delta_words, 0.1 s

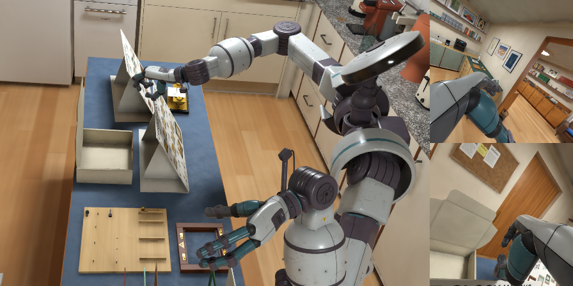R -124 1106 1815, -44 89 13, -86 -46 24, 9, tips 24 37 133, 26 78 135, 8 54 93. L 107 787 776, -90 44 3, 9 11 99, 119, tips 21 14 152, 30 -130 154, 6 -130 154. Base. Camera 1396, 9 58 81, 99 -15 0

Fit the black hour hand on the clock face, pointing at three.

R left 17 down 5 near 54 tipnear 3 cw 1 open 1t500499500i500500501m501500500 L right 0 tipaway 0 B500500500
